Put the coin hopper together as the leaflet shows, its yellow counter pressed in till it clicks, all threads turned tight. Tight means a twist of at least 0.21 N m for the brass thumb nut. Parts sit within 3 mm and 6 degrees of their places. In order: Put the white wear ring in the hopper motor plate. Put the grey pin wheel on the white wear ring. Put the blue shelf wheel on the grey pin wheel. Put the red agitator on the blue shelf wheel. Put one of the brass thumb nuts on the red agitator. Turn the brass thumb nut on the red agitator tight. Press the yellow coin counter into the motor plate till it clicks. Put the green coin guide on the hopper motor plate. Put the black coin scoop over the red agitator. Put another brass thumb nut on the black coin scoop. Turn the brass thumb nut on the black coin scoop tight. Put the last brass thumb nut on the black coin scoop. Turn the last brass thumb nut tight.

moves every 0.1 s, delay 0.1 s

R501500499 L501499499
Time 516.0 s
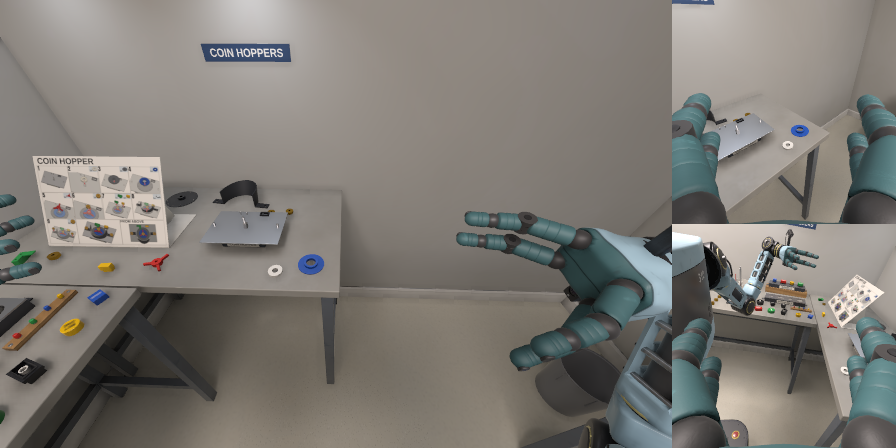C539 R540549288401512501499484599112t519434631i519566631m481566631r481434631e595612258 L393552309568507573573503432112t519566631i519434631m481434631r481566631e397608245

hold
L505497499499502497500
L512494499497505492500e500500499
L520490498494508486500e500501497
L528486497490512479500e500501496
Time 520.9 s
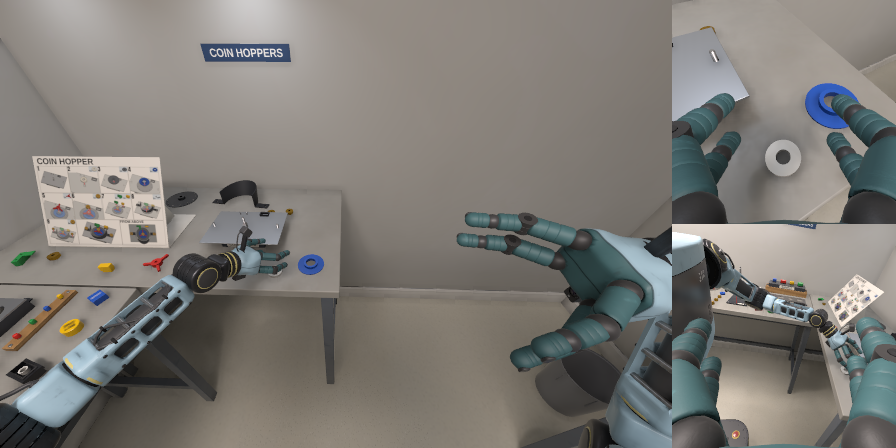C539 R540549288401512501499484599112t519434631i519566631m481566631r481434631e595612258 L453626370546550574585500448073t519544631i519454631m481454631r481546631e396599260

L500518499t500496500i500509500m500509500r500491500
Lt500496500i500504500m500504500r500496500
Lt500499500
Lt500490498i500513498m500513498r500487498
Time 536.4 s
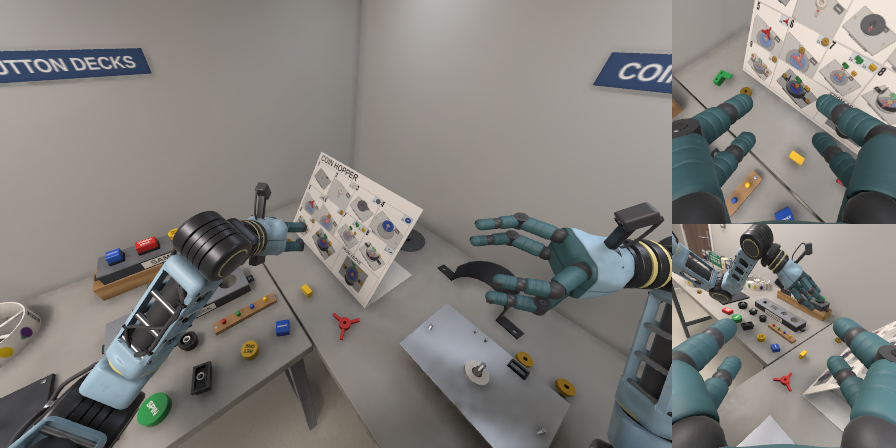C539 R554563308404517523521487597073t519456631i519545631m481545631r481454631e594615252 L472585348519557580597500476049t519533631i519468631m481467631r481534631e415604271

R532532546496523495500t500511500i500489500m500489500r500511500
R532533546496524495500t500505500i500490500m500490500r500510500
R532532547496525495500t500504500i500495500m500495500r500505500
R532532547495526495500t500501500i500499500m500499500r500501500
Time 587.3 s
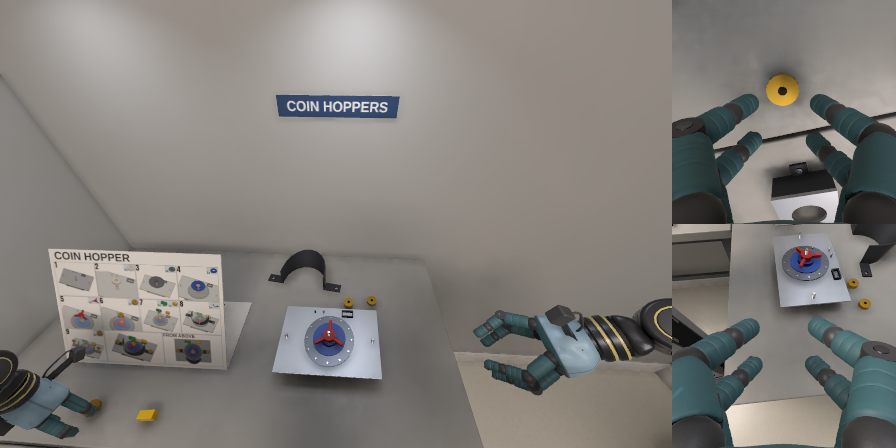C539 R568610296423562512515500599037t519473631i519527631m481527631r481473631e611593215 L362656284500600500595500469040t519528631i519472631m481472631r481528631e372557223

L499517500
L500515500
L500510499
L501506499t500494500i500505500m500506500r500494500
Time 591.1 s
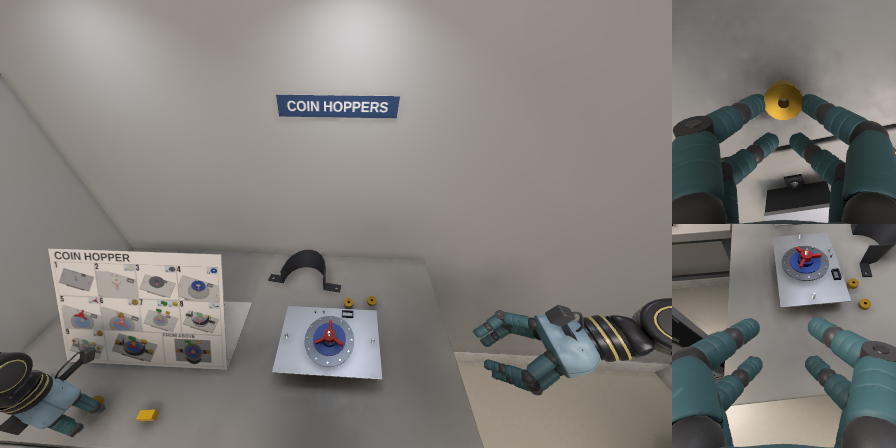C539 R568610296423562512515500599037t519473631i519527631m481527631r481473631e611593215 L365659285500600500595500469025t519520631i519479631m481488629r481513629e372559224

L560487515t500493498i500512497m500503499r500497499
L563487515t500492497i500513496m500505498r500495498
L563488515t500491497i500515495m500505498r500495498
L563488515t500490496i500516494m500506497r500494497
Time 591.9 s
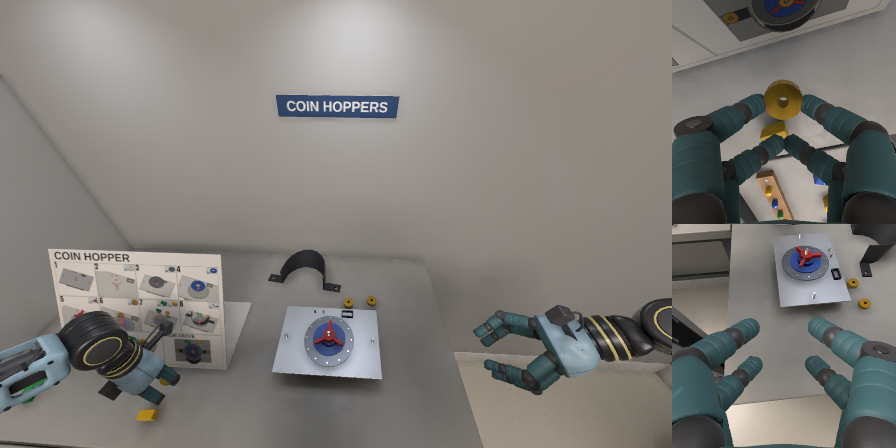C539 R568610296423562512515500599037t519473631i519527631m481527631r481473631e611593215 L406650296500600500595500469024t519519631i519479631m481494626r481507627e373566234

L563488515
L563488515
L563487515
L563488515
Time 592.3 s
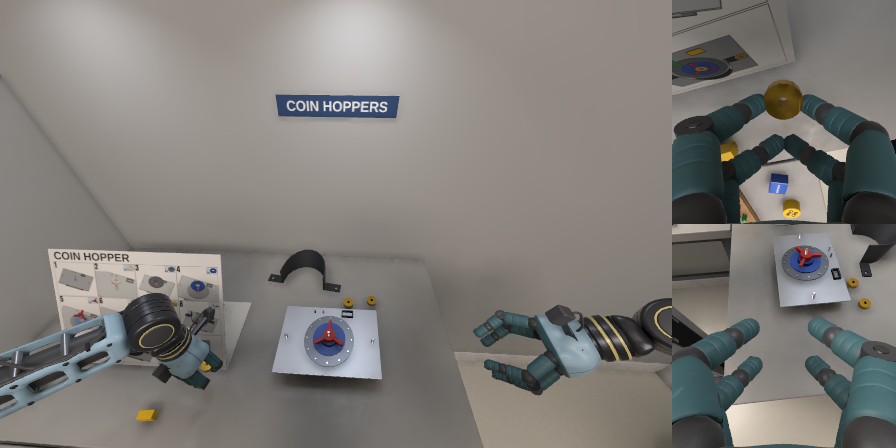C539 R568610296423562512515500599037t519473631i519527631m481527631r481473631e611593215 L428646301500600500595500469024t519519631i519479631m481494626r481507627e377574247

L563488515e531519547
L563488515e535516547
L563488515e539513546
L563487515
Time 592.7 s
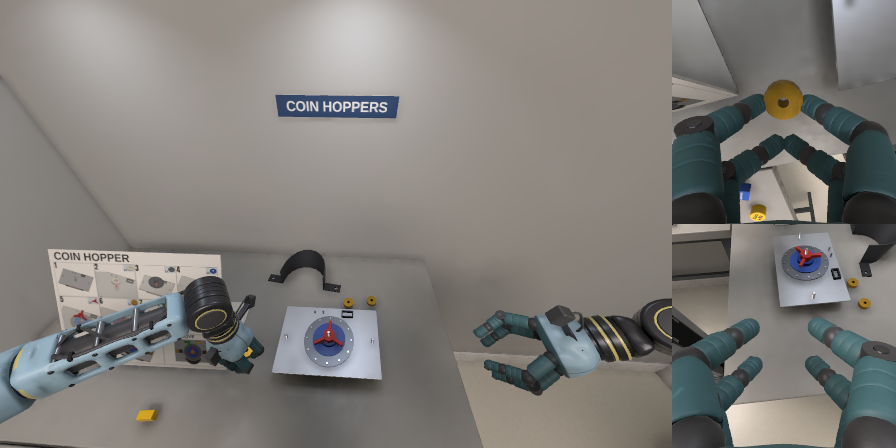C539 R568611296423562512515500599037t519473631i519527631m481527631r481473631e610593215 L449643307500600499595500469024t519519631i519479631m481494626r481507627e387581264

L563487514
L562488514
L561488514
L558489513
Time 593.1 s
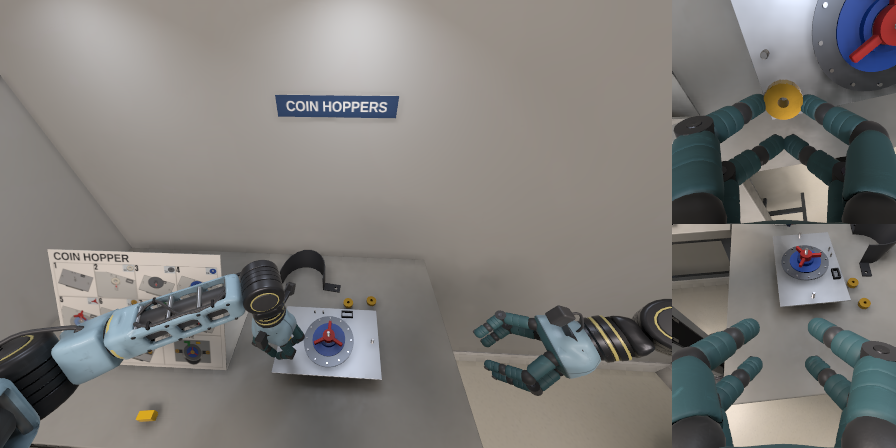C539 R568611296423562512515500599037t519473631i519527631m481527631r481473631e610593215 L471639312499600499595500469023t519519631i519479631m481494626r481507627e403585278

L552491512e546498523
L541499509
L529506506
L515508503
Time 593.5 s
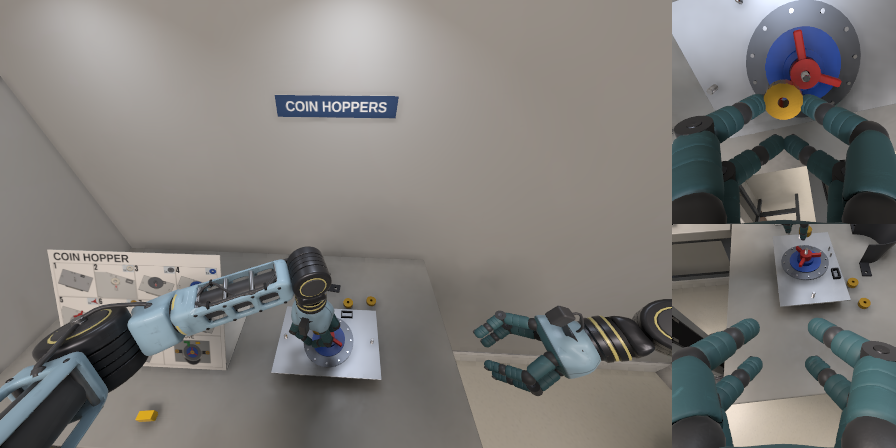C539 R568611296423562512515500599037t519473631i519527631m481527631r481473631e610593215 L489636317499600499595500469023t519519631i519479631m481494626r481507627e419586287

L506505501
Lt500492498i500515495m500500501r500500501
L500500499501500499500t500495499i500510497m500496502r500505502
Lt500496499i500508497m500494502r500506502
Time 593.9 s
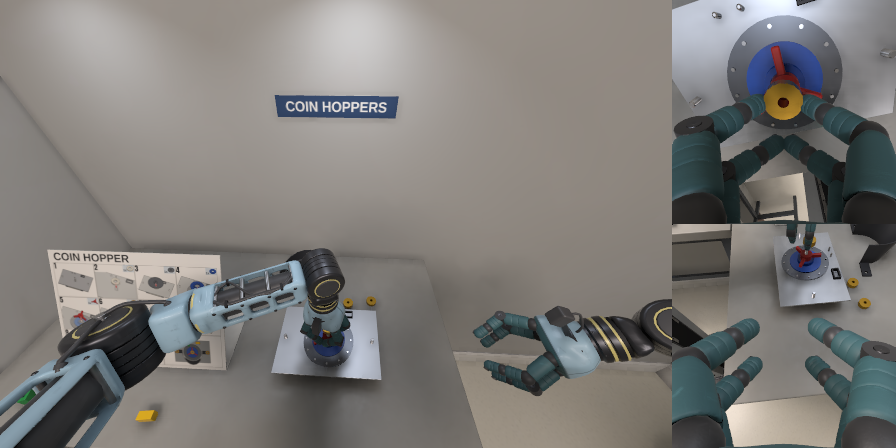C539 R568611296423562512515500599037t519473631i519527631m481527631r481473631e610593215 L493638318500600500595500469024t519519631i519479631m481493626r481507627e423586288

Lm500495502
L499500498
L498502497502500500500i500508498
L498504496
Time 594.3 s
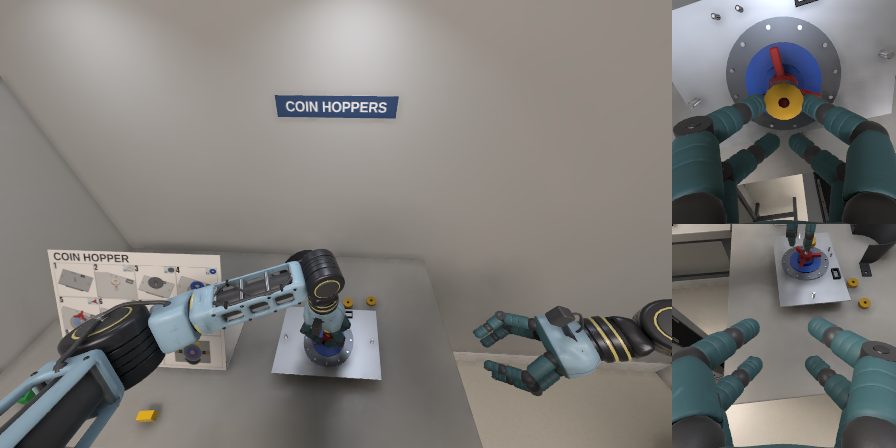C539 R568611296422562512515500599037t519473631i519527631m481527631r481473631e610593215 L494638318500600500595500469025t519520631i519479630m481488629r481512629e423587288

L498506496503500499500
L499506497
L499507498501500500500
L499507499
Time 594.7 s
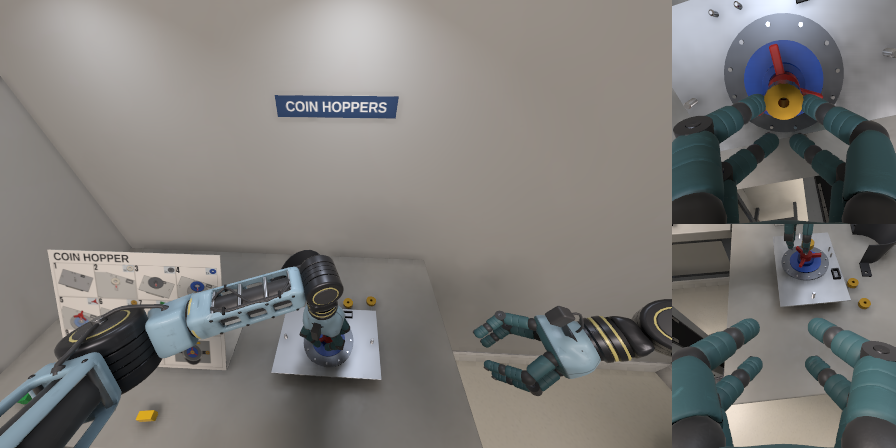C539 R568611296422562512515500599037t519473631i519527631m481527631r481473631e610593215 L493640317501600503595500469025t519520631i519479631m481488629r481513629e422588287

L499507499
L499506499
hold
Lt500495499i500510497m500501499r500499500
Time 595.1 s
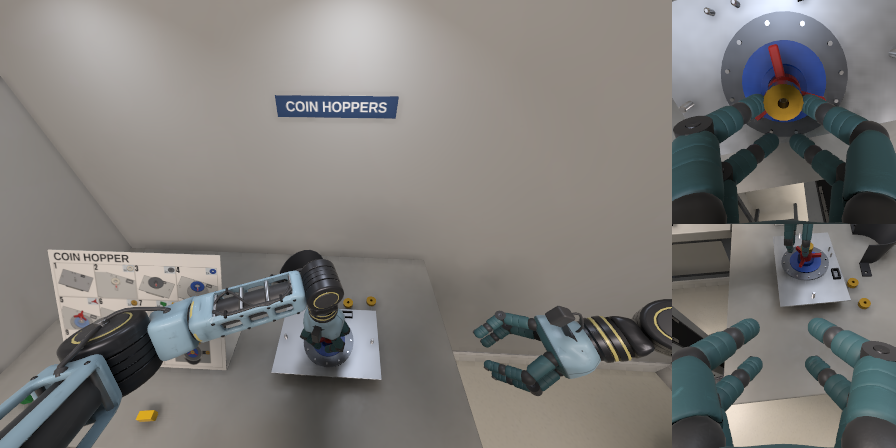C539 R568611296423562512515500599037t519473631i519527631m481527631r481473631e610593215 L493643317500600503595501469025t519520631i519479631m481488629r481513629e422588286

Lt500494498i500512496m500503498r500497499
Lt500493498i500513496m500504498r500496499
Lt500492498i500515495m500505498r500495498
L499499499t500491497i500517494m500506498r500494497
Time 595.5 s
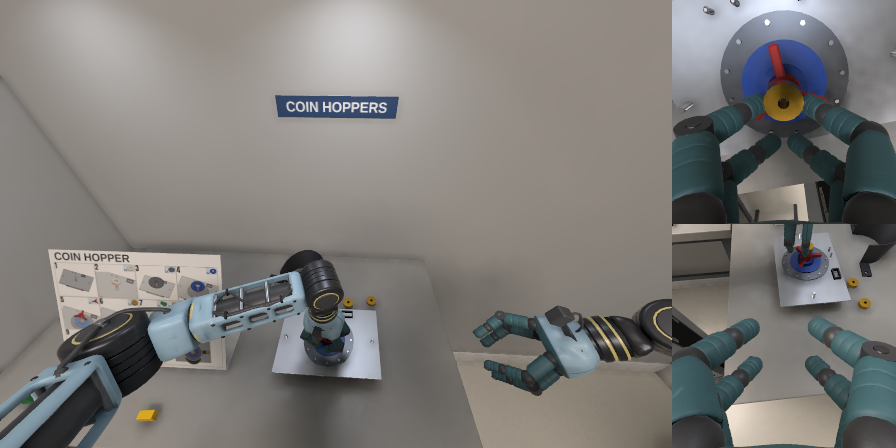C539 R568611296422562512515500599037t519473631i519527631m481527631r481473631e610593215 L493643317500600503595501469024t518519631i519480630m481491627r481510628e422589287

Lr500495498
Lm500503499r500497499
hold
hold
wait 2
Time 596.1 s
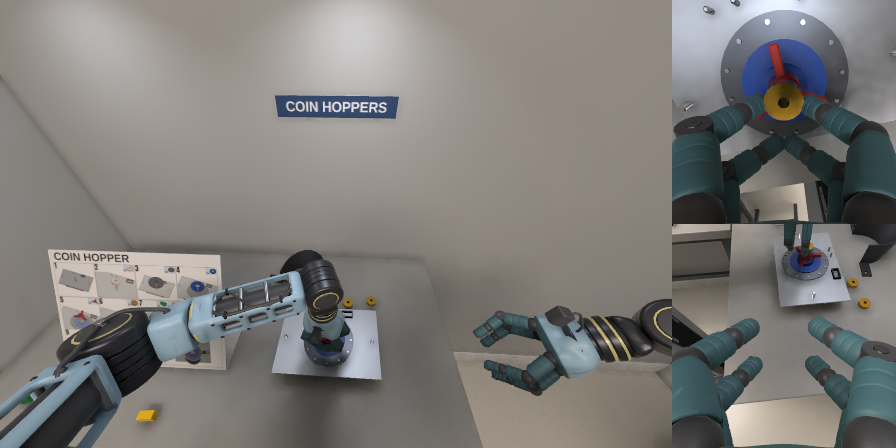C539 R568611296422562512515500599037t519473631i519527631m481527631r481473631e610593215 L493643317500600503595501469025t518520631i519479631m481493627r481508627e422589286

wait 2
Lt500494499i500510497m500501500r500499500
Lt500499500i500502500m500501500r500499500
Lt500502500i500498500m500498500r500502500
Lt500504500i500496500m500496500r500504500
Lm500496500r500504500
hold
Li500499500m500492502r500508502
Li500501500m500490503r500510503
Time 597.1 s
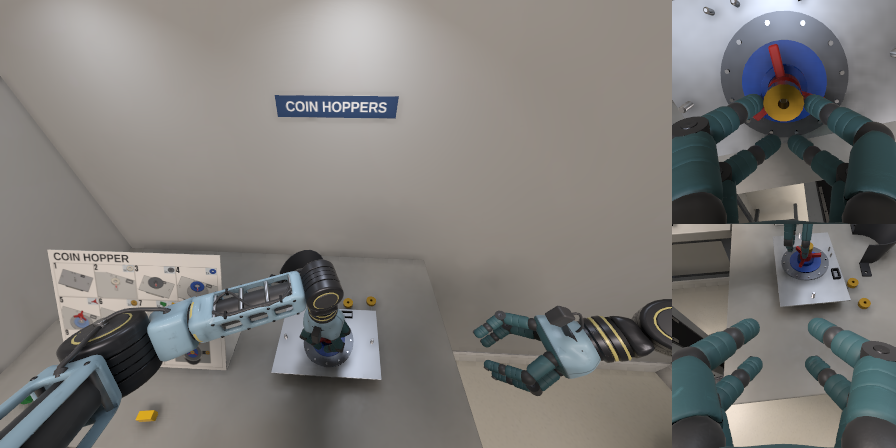C539 R568611296422562512515500599037t519473631i519527631m481527631r481473631e610593215 L493643317500600503595501469032t518524631i519476631m481489627r481511627e422588286

L503499498i500501500m500489503r500510503
L512498496498500500500m500492502r500507502
L518498500r500505501
L516498516498500500500i500502500m500497501
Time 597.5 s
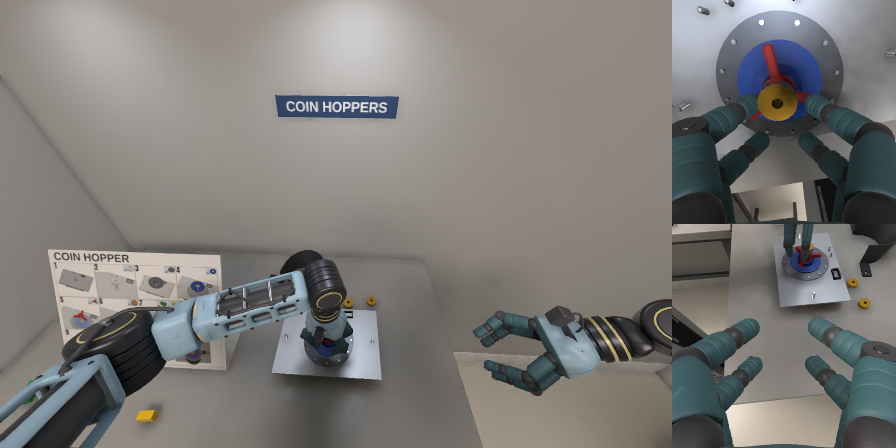C539 R568611296423562512515500599037t519473631i519527631m481527631r481473631e610593215 L495643316500600502595501469036t518524631i519472631m481479630r481521630e424589287

L507499526i500508499
L489499520i500511499
L472499502
L465499479i500502500
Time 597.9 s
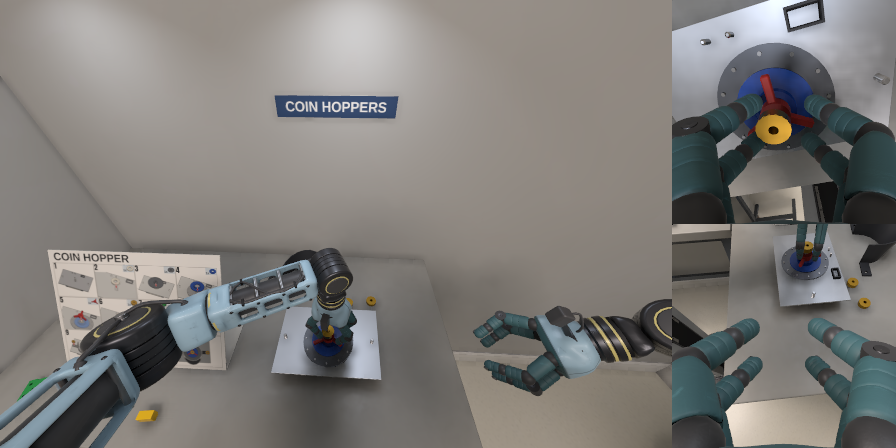C539 R568611296422562512515500599037t519473631i519527631m481527631r481473631e609593215 L496642323500600500595500469031t518524631i519476631m481476631r481523631e428588288

L471500464i500499500e464504486
L489501461e481504491
L507501473t500491499
L526500496t500495499
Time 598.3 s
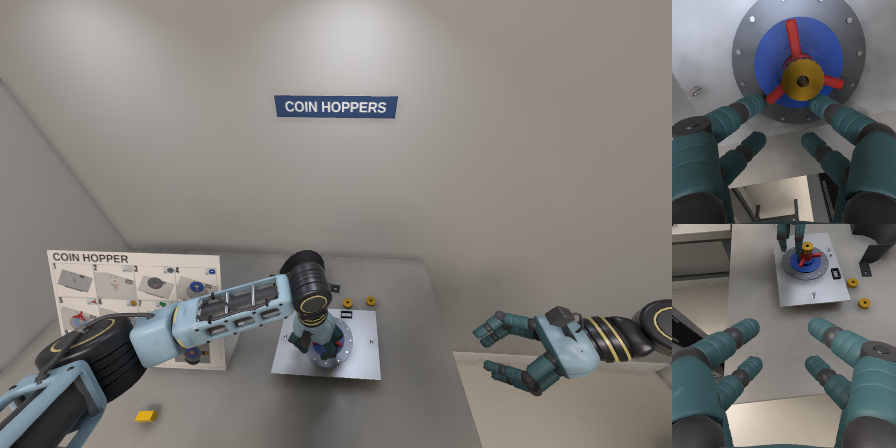C539 R568611296422562512515500599037t519473631i519527631m481527631r481473631e610593215 L489642313500600501595500469033t519526631i519476631m481476631r481523631e417589284

L534500519t500499500
L527499535
L510499537t500501500
L489500524i500511499
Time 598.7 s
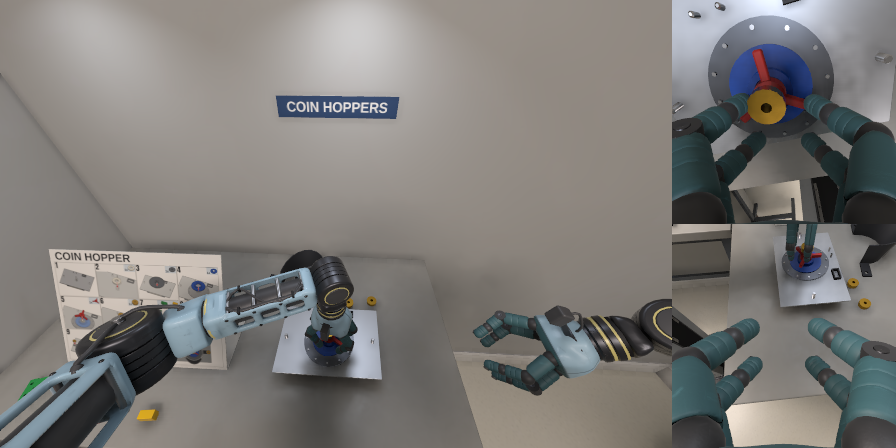C539 R568611296423562512515500599037t519473631i519527631m481527631r481473631e610593215 L498642319499600500595500469040t519523631i519467632m481476631r481523631e427589288

L472499503501500499500i500508499
L465499479i500503499e461501489
L472500463
L489501460i500499500
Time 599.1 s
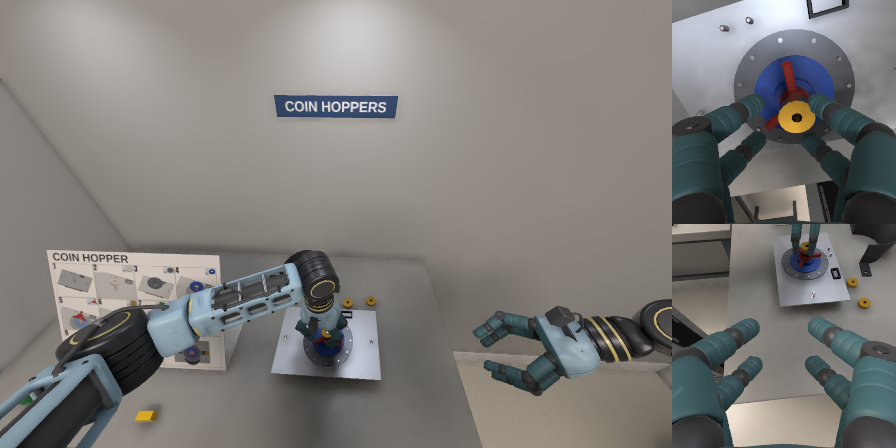C539 R568611296422562512515500599037t519473631i519527631m481527631r481473631e610593214 L490642319501600501595499469037t519530632i519477631m481476631r481523631e422588286

L507501472t499491499
L526500497
L533500519t500499500
L526499535
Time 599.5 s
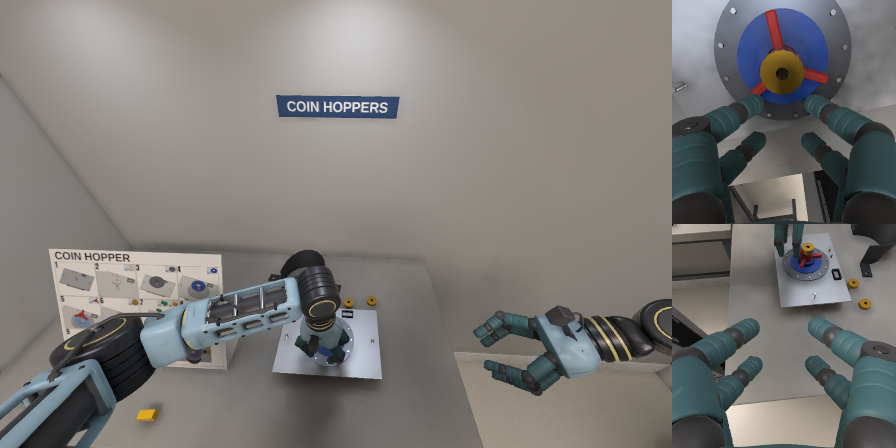C539 R568610296423562512515500599037t519473631i519527631m481527631r481473631e611593215 L494643313500600501595500469031t518523631i519476631m481476631r481523631e421590286

L510499537
L489499524i500510499
L472499502i500507499e476497496
L465499479i500503500e462500489
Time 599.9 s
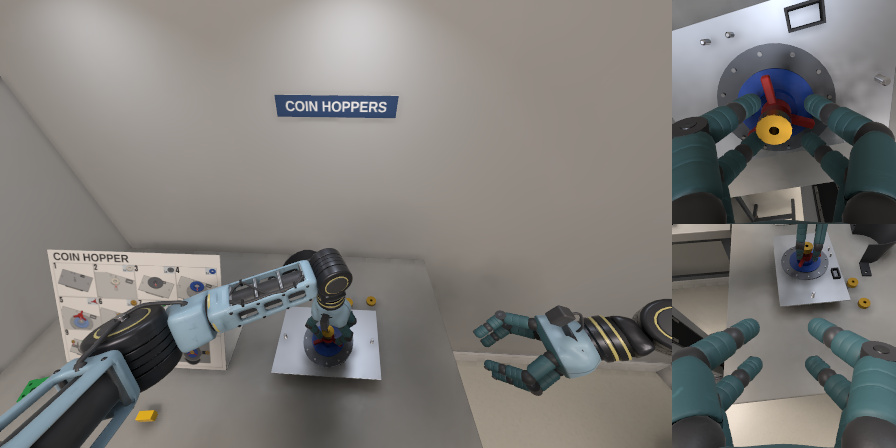C539 R568611296422562512515500599037t519473631i519527631m481527631r481473631e609593215 L495642323500600500595500469033t519524631i519475631m481476631r481523631e428588288

L472500464i500501500
L490500461
L507501472t499491499i500499500
L526500496
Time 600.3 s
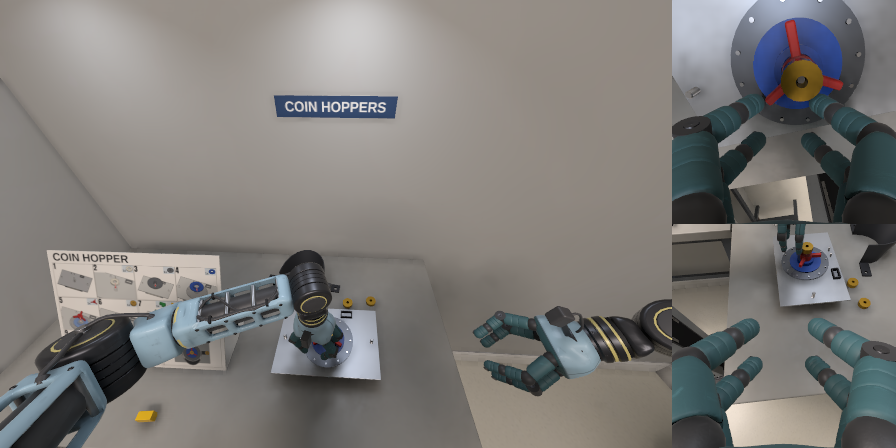C539 R568611296422562512515500599037t519473631i519527631m481527631r481473631e610593215 L489642313501600501595500469033t519526631i519477631m481476631r481523631e417589284

L533500519t500499500
L526499535
L510499537
L489499523i500511499
